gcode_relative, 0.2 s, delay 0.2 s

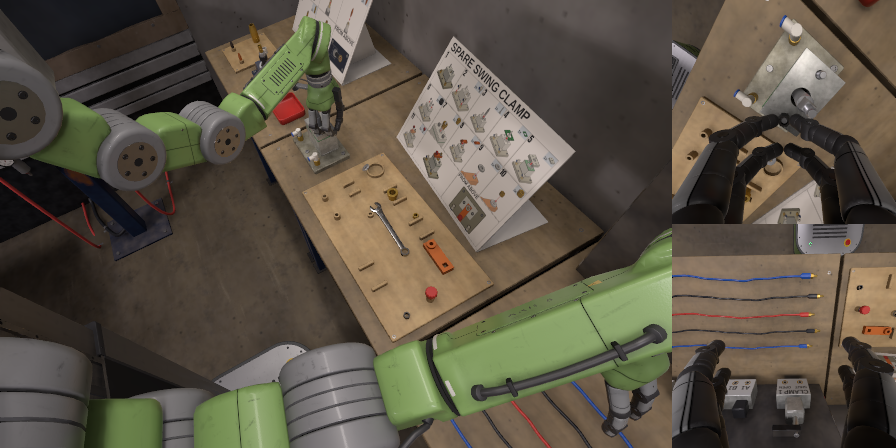R 561 -320 270, 0 0 -100, 0 100 0, 126, tips 18 -74 147, 18 74 147, -18 74 147, -18 -74 147. L 558 426 100, 0 0 -100, 81 59 0, 11, tips 19 13 147, 18 -14 146, -18 -8 145, -18 8 145. Base. Camera 300 -316 817, 15 53 -83, 88 -46 -14

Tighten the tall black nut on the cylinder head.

T2 G91 G1 X-7.8 Y0.7 Z0.4 A0.0 B0.0 C-25.6 S0.0
T2 M100 (thumb) -0.6 -1.4 -1.4
T2 M100 (index) 0.0 2.6 -0.8
T2 M100 (middle) 0.0 1.2 -0.5
T2 M100 (ring) 0.0 -1.5 -1.0
